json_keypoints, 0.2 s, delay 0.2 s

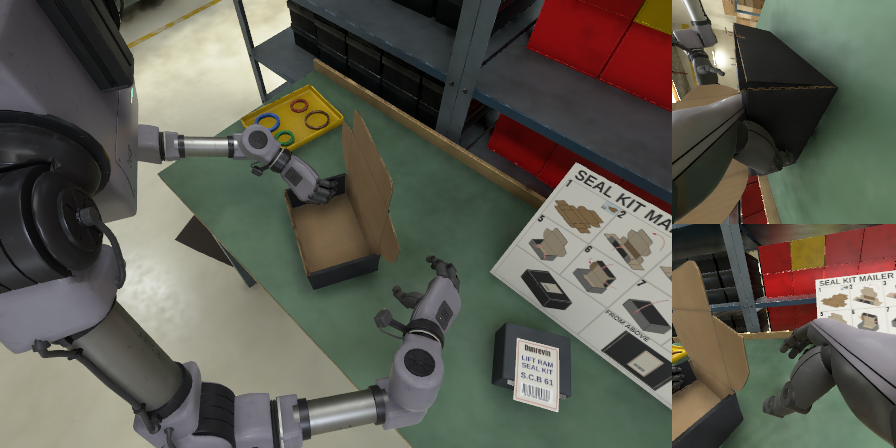R 461 -192 144, -4 73 -68, 92 29 25, 72, tips 15 3 124, 24 90 126, 5 91 126, -15 90 122, -36 86 110. L 356 144 30, 71 11 -69, -10 99 6, 4, tips 12 -37 123, 21 -55 124, 5 -56 124, -12 -56 121, -30 -54 109. Base. Camera 275 -452 841, 8 52 -85, 96 -26 -6
{"right": {"points": [466.6, -279.8, 225.6, 418.7, -204.9, 132.7, 503.9, -178.5, 155.8], "thumb": [14.8, 3.3, 124.4], "index": [24.4, 90.2, 125.7], "middle": [5.0, 90.6, 125.7], "ring": [-14.7, 90.2, 121.6], "little": [-36.3, 86.2, 109.9]}, "left": {"points": [269.8, 130.8, 112.9, 354.4, 155.9, 30.7, 356.8, 132.6, 29.3], "thumb": [11.7, -36.7, 123.4], "index": [21.1, -54.8, 124.2], "middle": [5.0, -55.6, 123.9], "ring": [-11.5, -55.6, 121.1], "little": [-29.6, -54.4, 108.9]}, "base": [0.0, 0.0, 0.000]}

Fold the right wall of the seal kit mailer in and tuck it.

{"right": {"points": [501.1, -280.6, 205.9, 448.2, -185.8, 137.0, 538.9, -173.2, 146.2], "thumb": [14.8, 4.2, 124.5], "index": [24.5, 90.4, 125.7], "middle": [5.0, 90.1, 125.7], "ring": [-14.6, 89.6, 121.7], "little": [-36.9, 89.6, 108.5]}, "left": {"points": [267.2, 131.0, 106.0, 353.6, 153.5, 25.2, 355.4, 133.6, 24.0], "thumb": [18.7, -68.9, 107.4], "index": [20.2, -40.5, 118.1], "middle": [5.0, -50.0, 121.0], "ring": [-11.5, -51.9, 120.0], "little": [-29.8, -52.2, 108.5]}}
